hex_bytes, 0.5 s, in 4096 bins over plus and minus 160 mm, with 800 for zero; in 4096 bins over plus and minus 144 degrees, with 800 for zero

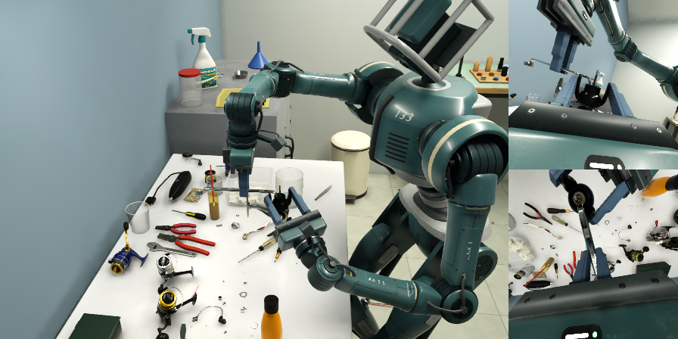R -37 582 942, -1 100 0, -8 0 -100, 12. L 48 600 933, -42 -43 80, 90 -9 43, 56. Base. Camera 1609, -1 49 87, 100 2 0

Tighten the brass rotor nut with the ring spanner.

81871980F7FF80A8ABFFF800800800800800800940800800800
